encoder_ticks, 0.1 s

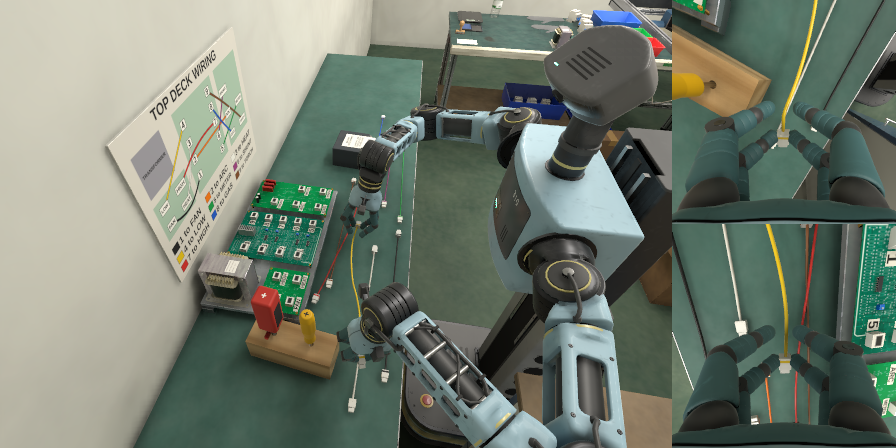R joints 66 38 -69 114 70 -89 74, 444 -71 69, 15 19 -97, 99 -7 14, 17, tips 19 -16 131, 19 17 131, -19 13 131, -19 -11 130. L joints 69 87 -69 132 88 -78 66, 390 286 98, 18 -14 -97, -92 -36 -12, 18, tips 18 17 131, 19 -17 131, -19 -13 130, -19 11 131. Torso joints 663. Base. Camera 379 620 822, 12 -67 -73, -98 -18 0
2796,2485,1265,3350,2847,1031,2888,17,19,-16,131,19,17,131,-19,13,131,-19,-11,130,2836,3039,1268,3549,3048,1157,2795,18,18,17,131,19,-17,131,-19,-13,130,-19,11,131,663,0,0,2048

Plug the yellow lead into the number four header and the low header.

2746,2630,1330,3420,2838,1148,2924,17,19,-17,131,19,16,131,-19,-30,98,-19,30,97,2836,2997,1273,3586,2976,1248,2983,18,18,17,131,19,-17,131,-19,28,99,-19,-30,98,663,0,0,2048
